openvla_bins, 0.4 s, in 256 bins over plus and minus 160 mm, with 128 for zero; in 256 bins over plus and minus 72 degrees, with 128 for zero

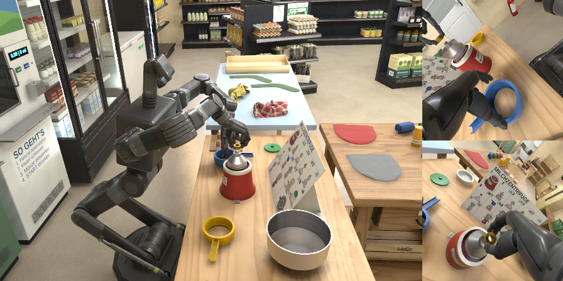R 112 18 1432, 4 88 47, 100 -8 6, 25, tips 15 25 124, 24 64 126, 7 66 125, -10 42 56, -22 42 51. L 71 41 1712, 4 88 47, 8 -47 88, 96, tips 15 12 123, 24 -106 124, 6 -106 126, -10 -40 66, -21 -39 59. Base. Camera 922, -4 -88 -47

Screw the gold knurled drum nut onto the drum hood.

128 129 127 128 128 128 28 128 128 128 128 128 128 128 128 128 128 128 128 128 128 128 128 129 127 128 128 128 255 128 128 128 128 128 128 128 128 128 128 128 128 128 128 128 128 128 128
